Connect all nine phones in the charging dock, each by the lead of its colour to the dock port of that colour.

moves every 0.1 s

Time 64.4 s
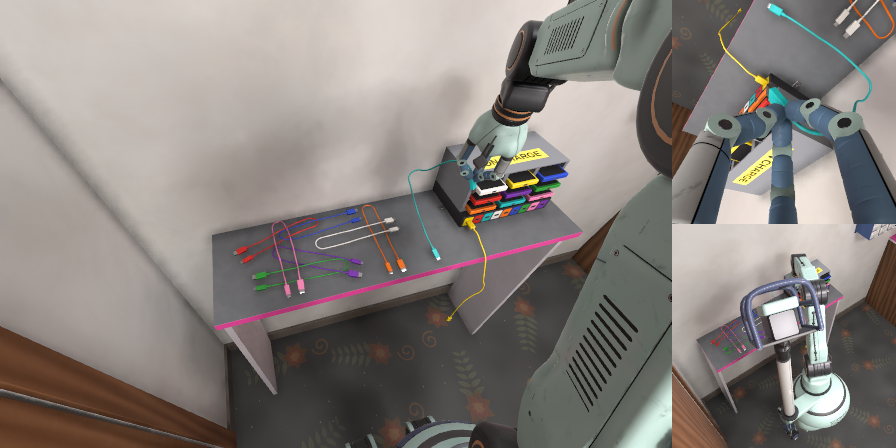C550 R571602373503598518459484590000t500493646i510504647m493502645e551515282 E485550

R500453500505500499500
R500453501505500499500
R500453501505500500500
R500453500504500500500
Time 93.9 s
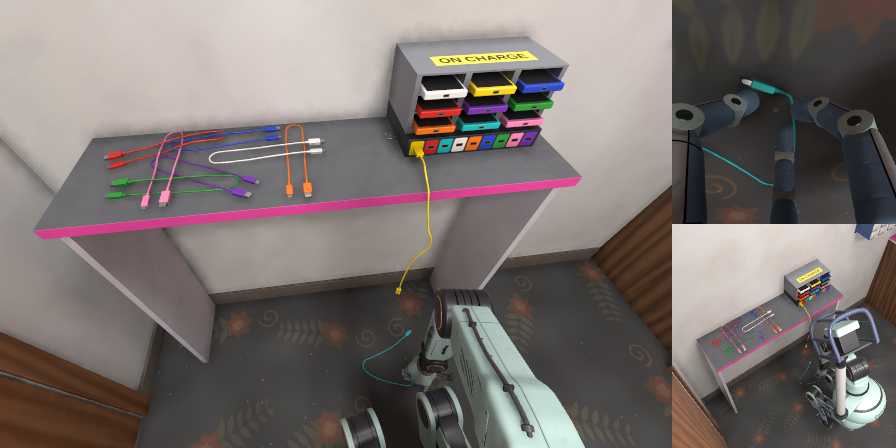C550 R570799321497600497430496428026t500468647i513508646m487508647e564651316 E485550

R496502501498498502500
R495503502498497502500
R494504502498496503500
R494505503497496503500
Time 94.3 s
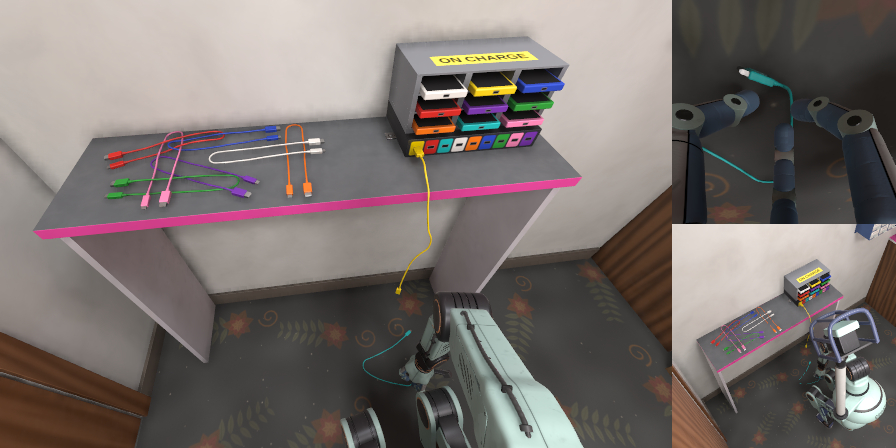C550 R567801322493600494434491425026t500468647i513508646m487508647e563653315 E485550

R496508503495498505500
R500511501494499505500
R503511498496500503500
R503509498
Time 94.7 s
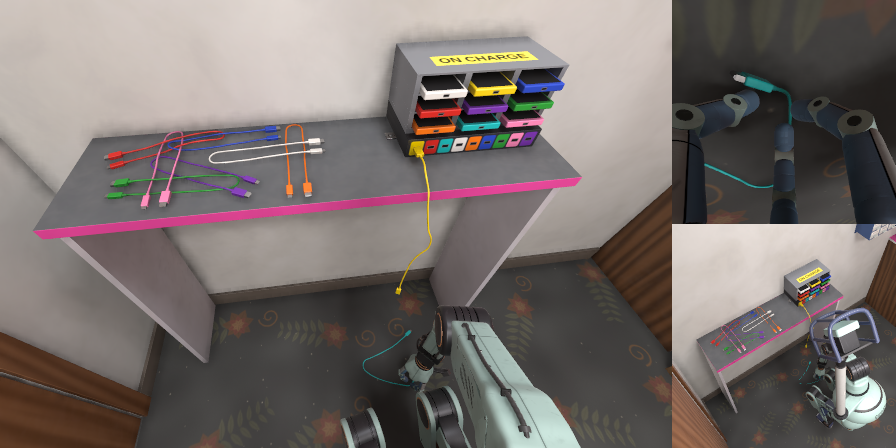C550 R567805322488599487436483425026t500468647i513508646m487508647e565659310 E485550

R502506499500500500500
R502504499
R503502497
R504501496
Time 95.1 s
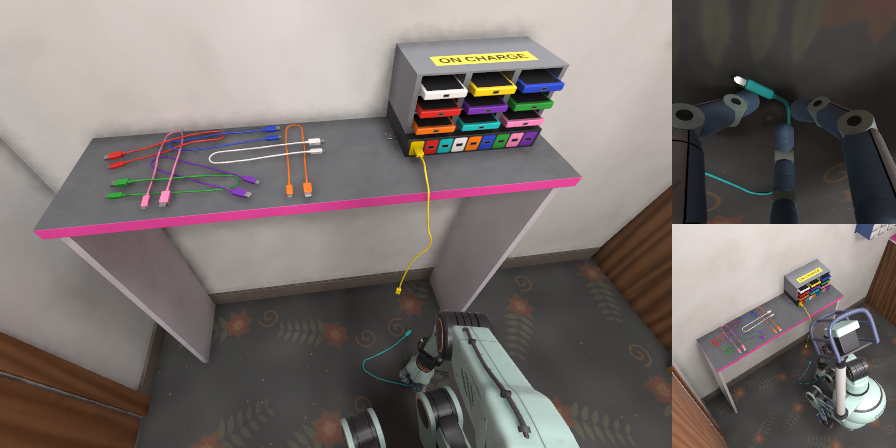C550 R568807321488599487436483425026t500468647i513508646m487508647e565661308 E485550

R504501497
R504501496
R504501496
R503501497
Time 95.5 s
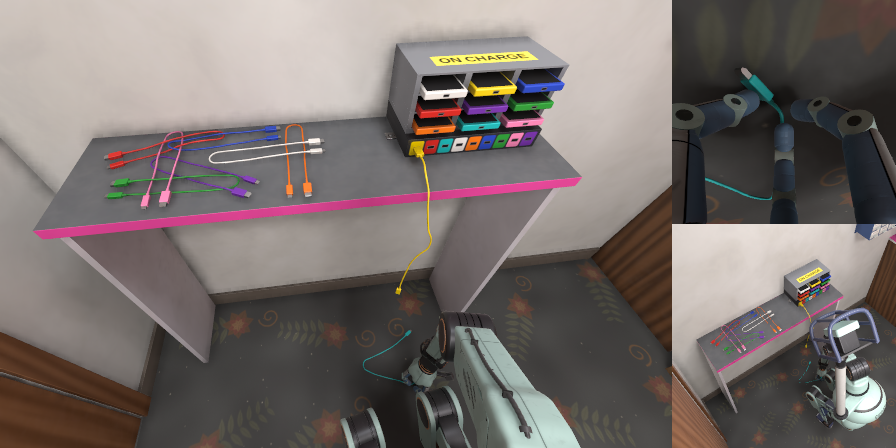C550 R570807319489599487436483425026t500468647i513508646m487508647e567662307 E485550

R503500497
R503500498
R502498499
R500496500
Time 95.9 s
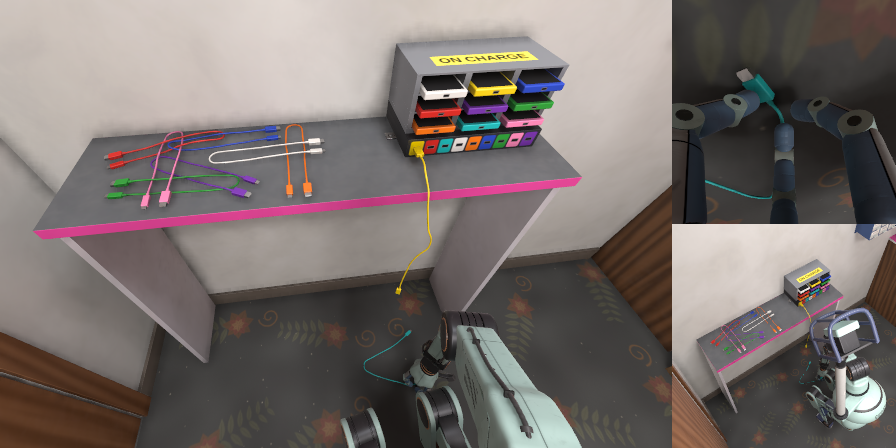C550 R571806319489599488436483425026t500468647i513508646m487508647e568661308 E485550

R499495500502500498500
R499496499504500496500
R499497499505500496500
R500498499504500497500
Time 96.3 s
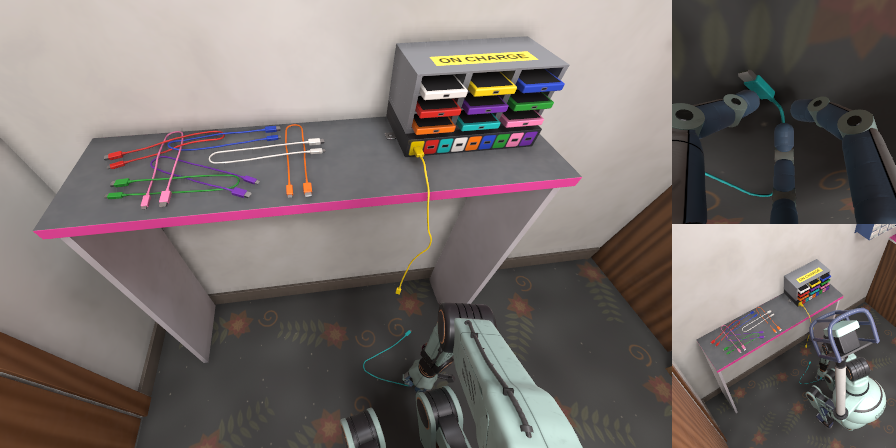C550 R571805318493600493435490424026t500468647i513508646m487508647e566658311 E485550

R504498504504500497500
R507499508505500496500
R507500508504500496500
R505500506503500497500
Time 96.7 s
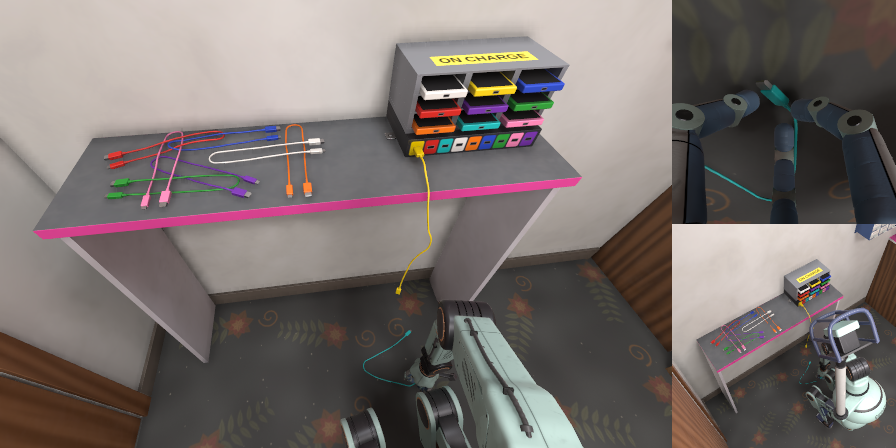C550 R573805322499600499435498424026t500468647i513508646m487508647e566656312 E485550

R502500503502500498500
hold
R500500500
hold
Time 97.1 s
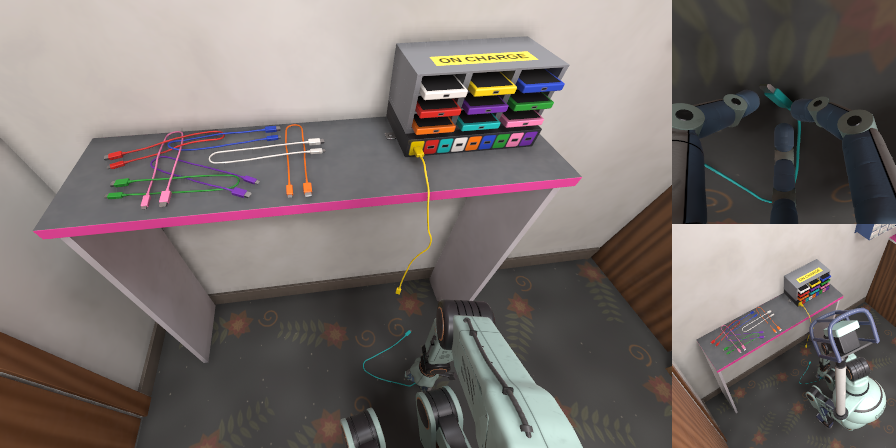C550 R574804322500600500435500424026t500468647i513508646m487508647e565656312 E485550

hold
hold
hold
hold
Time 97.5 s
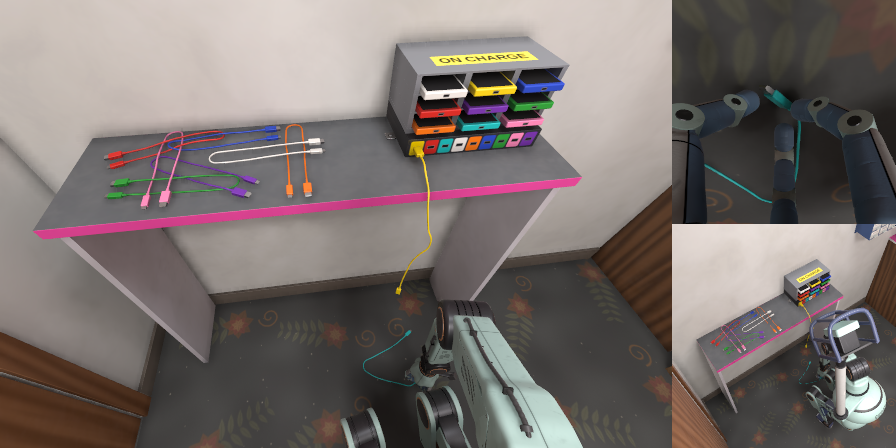C550 R574804322500600500435500424026t500468647i513508646m487508647e565656312 E485550

hold
hold
hold
hold
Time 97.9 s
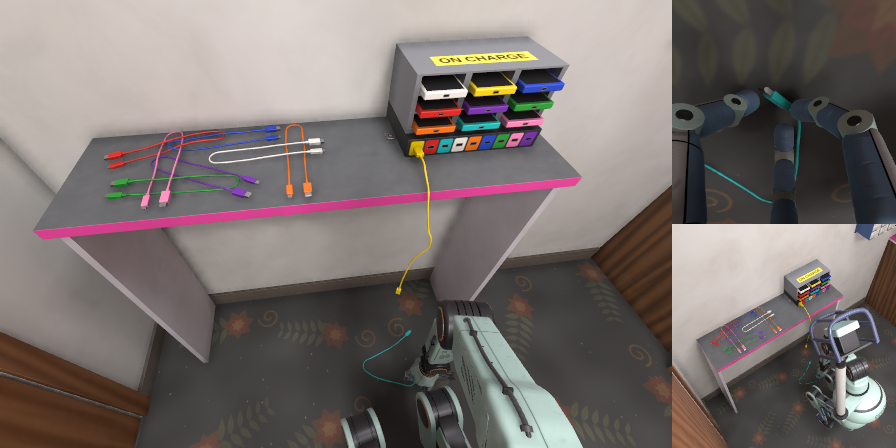C550 R574804322500600500435500424026t500468647i513508646m487508647e565656312 E485550

hold
hold
hold
R500500500500506500500
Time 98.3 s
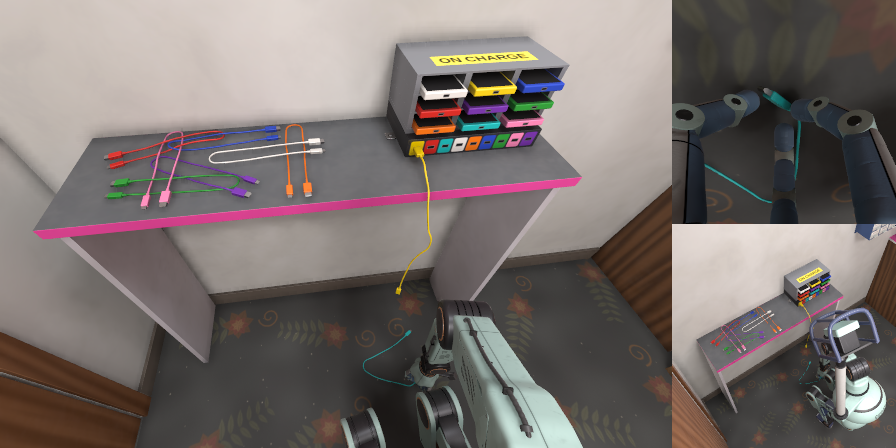C550 R574804322500600500434500425026t500468647i513508646m487508647e565656312 E485550

R500500500500512500500
R500500499500515500500
R500500499500515500500
R499500499500515499500
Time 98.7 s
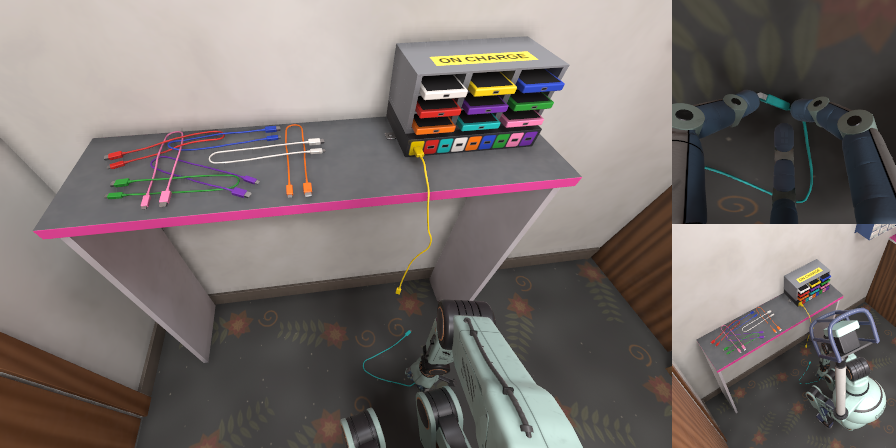C550 R574804322500600500419500441026t500468647i513508646m487508647e565656312 E485550

R499500499500514499500
R500502499500508500500
R500505500
R500506500
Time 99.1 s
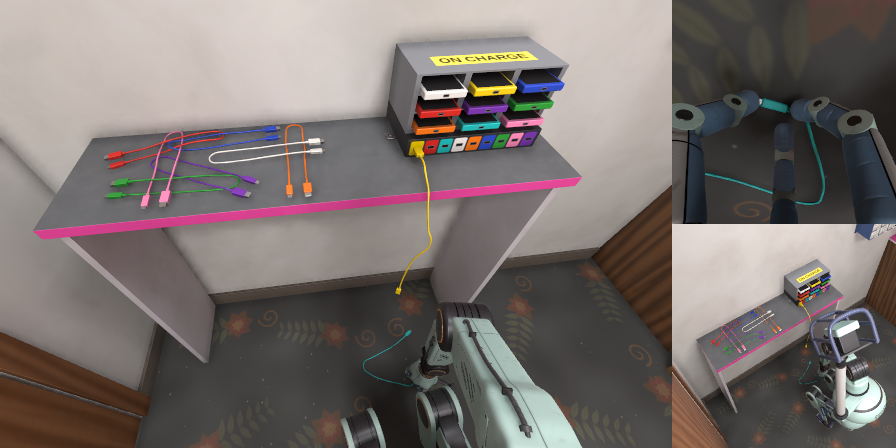C550 R573806321500600500414500450026t500468647i513508646m487508647e565657311 E485550

R500505500
R500504501
R500504500
R500504500
